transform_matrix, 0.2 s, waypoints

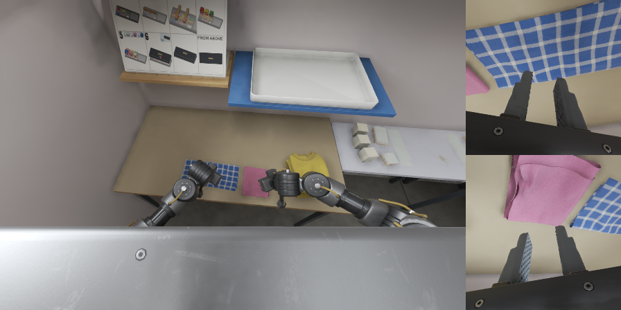R 417 -143 890, 44 18 -88, -40 92 -1, 30. L 454 93 859, 39 -8 -92, 52 84 15, 27. Base. Head 0 60. Camera 117 0 1621, 50 0 -87, 0 -100 0
right matrix: -0.804 -0.396 0.444 0.417 -0.351 0.918 0.183 -0.143 -0.481 -0.009 -0.877 0.890; gripper: 0.030
left matrix: -0.756 0.525 0.390 0.454 0.540 0.838 -0.079 0.093 -0.368 0.151 -0.917 0.859; gripper: 0.027
base: 0.000 0.000 0.000
head: 0.001 1.047

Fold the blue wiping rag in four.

right matrix: -0.871 -0.246 0.425 0.420 -0.191 0.967 0.169 -0.157 -0.453 0.066 -0.889 0.890
left matrix: -0.837 0.398 0.376 0.455 0.409 0.911 -0.055 0.058 -0.364 0.108 -0.925 0.843
